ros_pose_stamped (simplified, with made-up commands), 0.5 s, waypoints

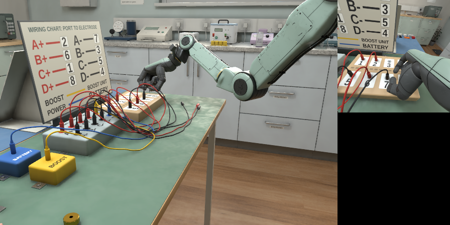R 713 -234 789, 13 48 -87, 97 -25 0, 7, tips 24 38 128, 24 75 131, 8 54 78, -13 50 69. Base. Camera 235 881 1084, 31 -90 -30, -94 -33 1
pose: {position: {x: 0.7134, y: -0.2341, z: 0.7893}, orientation: {x: -0.765, y: -0.591, z: -0.203, w: 0.155}}
gripper: {position: 0.0070}
thumb: {thumb_x: 0.0238, thumb_y: 0.0379, thumb_z: 0.1277}
index: {index_x: 0.0236, index_y: 0.0745, index_z: 0.1307}
middle: {middle_x: 0.0082, middle_y: 0.0535, middle_z: 0.0778}
ring: {ring_x: -0.0135, ring_y: 0.0504, ring_z: 0.0695}
base: {forward: 0.0000, left: 0.0000, turn_left: 0.000}

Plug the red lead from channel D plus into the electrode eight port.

pose: {position: {x: 0.6380, y: -0.2742, z: 0.8431}, orientation: {x: -0.729, y: -0.682, z: -0.030, w: -0.049}}
gripper: {position: 0.0083}
thumb: {thumb_x: 0.0219, thumb_y: 0.0369, thumb_z: 0.1286}
index: {index_x: 0.0232, index_y: 0.0755, index_z: 0.1310}
middle: {middle_x: 0.0082, middle_y: 0.0523, middle_z: 0.0899}
ring: {ring_x: -0.0135, ring_y: 0.0489, ring_z: 0.0789}
base: {forward: 0.0000, left: 0.0000, turn_left: 0.001}
